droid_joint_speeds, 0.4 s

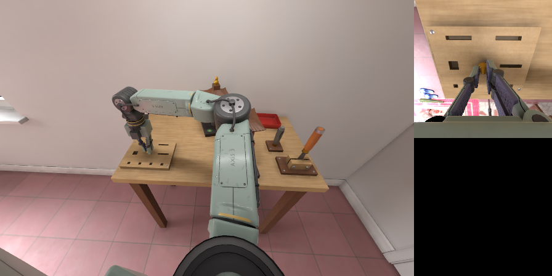R joints -6 104 -94 90 -76 86 78, 575 434 55, 0 0 -100, 28 -96 0, 13. Torso joints 613. Base. Camera 234 27 547, 69 24 -68, 33 -94 0

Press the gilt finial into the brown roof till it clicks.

[0.14, 0.16, 0.17, 0.01, 0.16, 0.16, -0.09, 0.94, 0.000, 0.000, 0.000, 0.000]
